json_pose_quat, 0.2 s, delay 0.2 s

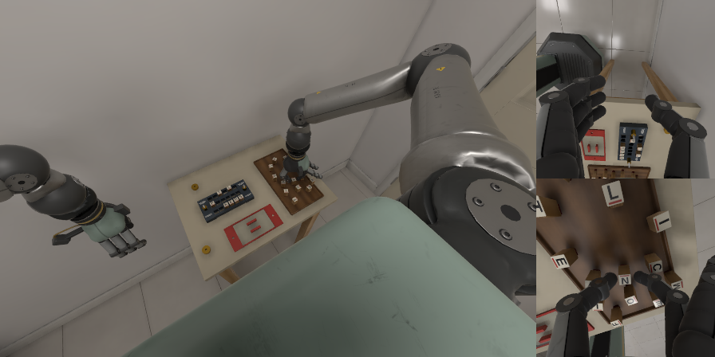R 440 -358 845, -1 -5 -100, -32 -95 6, 21, tips 0 -20 144, 23 101 131, 0 18 147, -23 101 131. L 472 199 948, 0 0 -100, 100 0 0, 52, tips 0 35 145, 23 -34 147, 0 -34 147, -23 -34 147. Base. Head -31 56. Camera 116 -38 1500, 48 -29 -83, -52 -85 0
{"right": {"position": [0.440, -0.358, 0.845], "rotation": [0.027, 0.986, -0.163, -0.003], "gripper": 0.021, "thumb": [0.000, -0.020, 0.144], "index": [0.023, 0.101, 0.131], "middle": [0.000, 0.018, 0.147], "ring": [-0.023, 0.101, 0.131]}, "left": {"position": [0.472, 0.199, 0.948], "rotation": [0.002, -0.709, -0.706, 0.001], "gripper": 0.052, "thumb": [0.000, 0.035, 0.145], "index": [0.023, -0.034, 0.147], "middle": [0.000, -0.034, 0.147], "ring": [-0.023, -0.034, 0.147]}, "base": [0.000, 0.000, 0.000], "head": [-0.548, 0.972]}

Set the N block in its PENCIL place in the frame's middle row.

{"right": {"position": [0.439, -0.358, 0.845], "rotation": [0.027, 0.986, -0.163, -0.002], "gripper": 0.013, "thumb": [0.000, -0.016, 0.145], "index": [0.023, 0.103, 0.129], "middle": [0.000, 0.013, 0.147], "ring": [-0.023, 0.103, 0.129]}, "left": {"position": [0.471, 0.199, 0.949], "gripper": 0.051, "index": [0.023, -0.034, 0.146], "middle": [0.000, -0.034, 0.146], "ring": [-0.023, -0.034, 0.146]}}
